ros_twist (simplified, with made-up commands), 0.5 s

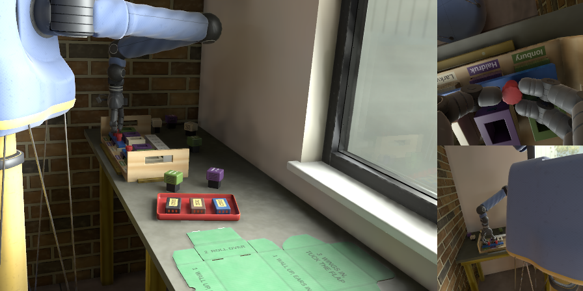R 582 -86 931, 0 1 -100, 92 39 0, 18, tips 0 -21 158, 15 20 160, -15 18 159. Base. Camera -1278 -1197 1518, 91 31 -28, 33 -94 6

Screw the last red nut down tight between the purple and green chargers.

twist: {linear: {x: 0.002, y: -0.001, z: 0.000}, angular: {x: 0.01, y: -0.01, z: 1.12}}
gripper: {position: 0.025}
thumb: {thumb_x: 0.000, thumb_y: -0.007, thumb_z: 0.001}
index: {index_x: 0.000, index_y: 0.005, index_z: 0.001}
middle: {middle_x: 0.000, middle_y: 0.008, middle_z: 0.001}
cmd_vel: {linear: {x: 0.000, y: 0.000}, angular: {z: 0.000}}
